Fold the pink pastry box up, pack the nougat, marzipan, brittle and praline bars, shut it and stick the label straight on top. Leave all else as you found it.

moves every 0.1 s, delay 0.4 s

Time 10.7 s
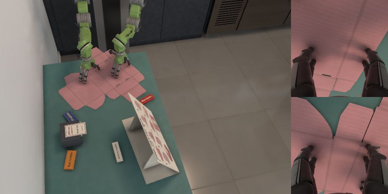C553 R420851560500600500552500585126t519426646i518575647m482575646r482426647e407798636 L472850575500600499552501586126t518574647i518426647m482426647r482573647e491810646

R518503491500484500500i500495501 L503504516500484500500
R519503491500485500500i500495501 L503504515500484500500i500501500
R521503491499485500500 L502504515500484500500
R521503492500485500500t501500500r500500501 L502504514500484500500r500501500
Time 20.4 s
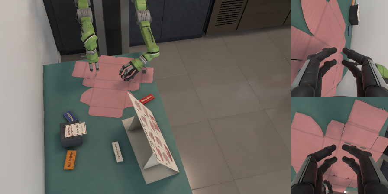C553 R430827552500600500476500597013t519485647i518514646m482514647r482486646e412780625 L480832542425545452457411483013t518514647i518485647m482486646r482514646e508794647

L539499524507509486500e512491493
L539498524507508487500e511493494
L537497522506507488500e510493495
L534495520506506489500
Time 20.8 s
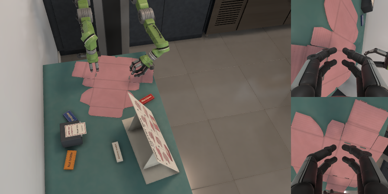C553 R430827552500600500476500597013t519485647i518514646m482514647r482486646e412780626 L497833552430564469436424487013t518514647i518485647m482486646r482514646e513789644

L531497520506505490500
L528496517505504491500
L525495515504503492500
L520496513504503494500e505496497
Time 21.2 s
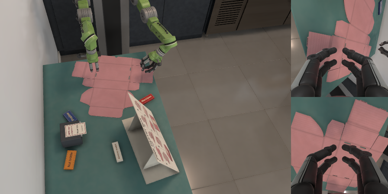C553 R430826552500600500476500597013t519485647i518514646m482514647r482486646e412780625 L514833562441579483421439490013t518514647i518485647m482486646r482514646e518786643

L515497511503502495500e505498497
L511498508502502496500e503498498
L506498505502501498500e502498497
L502499503501500499500
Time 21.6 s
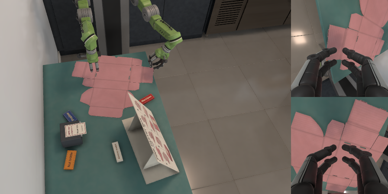C553 R430827552500600500476500597013t519485647i518514646m482514647r482486646e412780625 L527832569451587492413451491013t518514647i518485647m482486646r482514646e520782642

hold
hold
hold
hold
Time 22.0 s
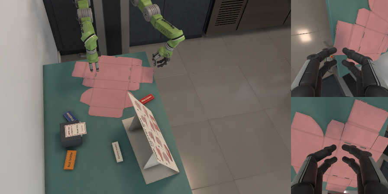C553 R430827552500600500476500597013t519485647i518514646m482514647r482486646e412780625 L533832573456590496411456492013t518514647i518485647m482486646r482514646e522781642

hold
L499499500
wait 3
R499500501
R499501501499500501500
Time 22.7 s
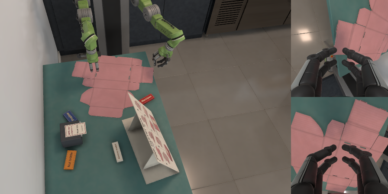C553 R430827552500600500476500597013t519485647i518514646m482514647r482486646e412780625 L533832573456590496411456492013t518514647i518485647m482486646r482514646e522782642

R498504501498501502500
R498506500497502503500
R497508499496503503500e501504505
R497511498494504504500
R497513498492505506500
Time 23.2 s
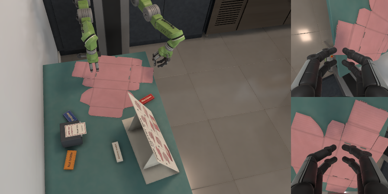C553 R430827552499600499476500597013t519485647i518514646m482514647r482486646e412781626 L533832573456590496411456492013t518514647i518485647m482486646r482514646e522782642

R497514498491506506500
R496514497489506506500
R497515497487506506500e501515515
R497514496485507505500e500514518
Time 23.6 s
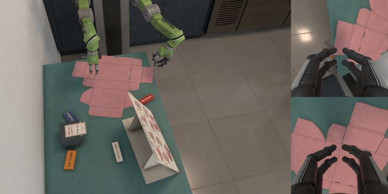C553 R429831551493599493481506598013t519485647i518514646m482514647r482486646e413783628 L533832573456590496411456492013t518514647i518485647m482486646r482514646e522781642

R499513496483507504500e499515520
R500512497481507503500
R500510498479506502500
R500508500477505500500
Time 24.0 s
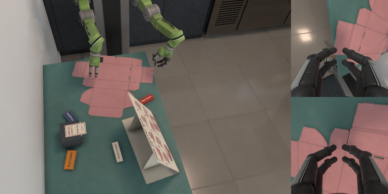C553 R428838549482596478489520597013t519485647i518514646m482514647r482486646e414790634 L533832573456590496411456492013t518514647i518485647m482486646r482514646e522781642

R500505503475504498500 L499499501
R497501506474502497500e483516539
R492497509474499496500e478511542
R486493511474497497500e476509544
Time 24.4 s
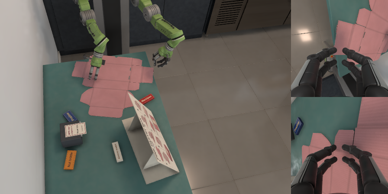C553 R427843546474585454497547588013t519485647i518514646m482514647r482486646e413797644 L533832573456590496411456492013t518514647i518485647m482486646r482514646e522782642

R481489509475496497500e476508542
R479484504476496497500
R481483497477495496500
R487483491478493494500e494503519
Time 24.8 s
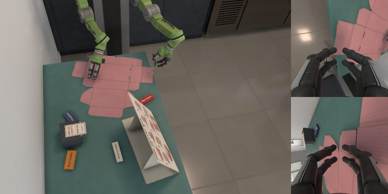C553 R425842548475563426500576565013t519485647i518514646m482514647r482486646e406804660 L533831573456590496411456492013t518514647i518485647m482486646r482514646e522781642

R494485488480492491500e499503511 Le500498500
R501487487483489489500
R507487487485486488500
R514485487486484489500
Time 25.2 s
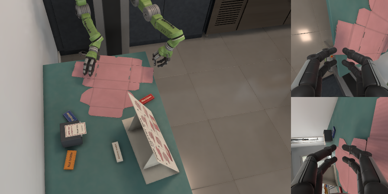C553 R418834548484534407501594535013t519485647i518514647m482514647r482486646e399808676 L533831573456590496411456492013t518514647i518485647m482486646r482514646e522782642

R520485489489481491500
R527484491491478494500
R532482495492475498500
R537482499493473502500
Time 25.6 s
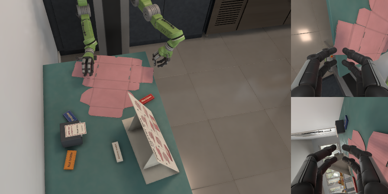C553 R421828542505511401512599512013t519485647i518514647m482514647r482486646e399810679 L533831573456590496411456492013t518514647i518485647m482486646r482514646e522781642

R540484503495472506500
R539486506496472509500
R536490509497472513500
R531494512497473515500
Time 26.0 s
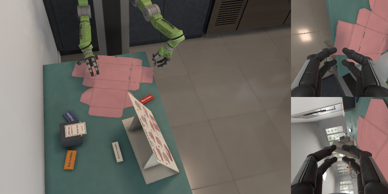C553 R435821539538498408516599504013t519485647i518514647m482514647r482486646e401807673 L533831573456590496411456492013t518514647i518485647m482486646r482514646e522781642

R524499514499474517500
R517504516501476518500
R508508516502478520500
R500510515502480521500
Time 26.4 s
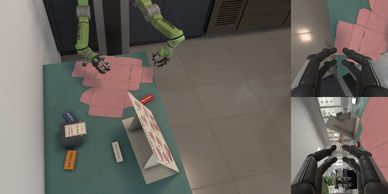C553 R453816542572502431499600502013t519485647i518514647m482514647r482486646e402802663 L533831573456590496411456492013t518514647i518485647m482486646r482514646e522781642

R493512514503482521500
R486513514504484521500
R481512512504486521500
R477511510504488521500
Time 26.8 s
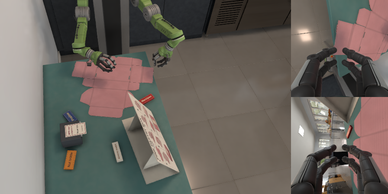C553 R460820550588525459472596500013t519485647i518514647m482514647r482486646e402797654 L533831573456590496411456492013t518514647i518485647m482486646r482514646e522781642

R473509509504490520500
R471507508504491519500
R471505506504492518500
R471503504504494517500
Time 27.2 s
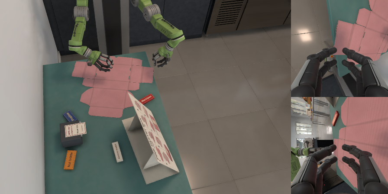C553 R454827557582553481445584497013t519485647i518514647m482514647r482486646e402792647 L533831573456590496411456492013t518514647i518485647m482486646r482514646e522781642

R471501503503495516500
R474500503502496514500
R477499503502497512500
R480498503502497510500
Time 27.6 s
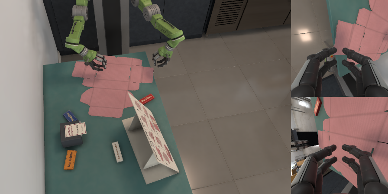C553 R442831561567574495425566495013t519485647i518514647m482514647r482486646e401787642 L533831573456590496411456492013t518514647i518485647m482486646r482514646e522781642

R483498502501498508500
R487498501501499507500
R491498501501499505500
R496499501
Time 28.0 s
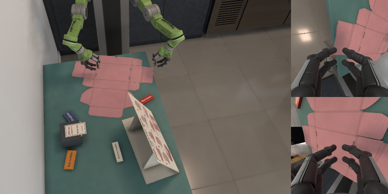C553 R431832563551586501414551493013t519485647i518514647m482514647r482486646e401783639 L533831573456590496411456492013t518514647i518485647m482486646r482514646e522781642

hold
hold
hold
hold
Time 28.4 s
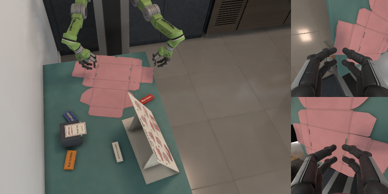C553 R426831563544590504410544492013t519485647i518514647m482514647r482486646e401781638 L533831573456590496411456492013t518514647i518485647m482486646r482514646e522781642

hold
hold
R499499500
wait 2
R500499501
B502506491
B508517475
B513529459
B516534451
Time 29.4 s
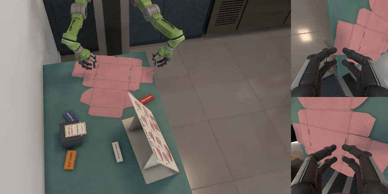C553 R426832563544590504410544492013t519485647i518514647m482514647r482486646e401781638 L533831573456590496411456492013t518514647i518485647m482486646r482514646e522781642

B514532454
B510523467
B504510486
hold
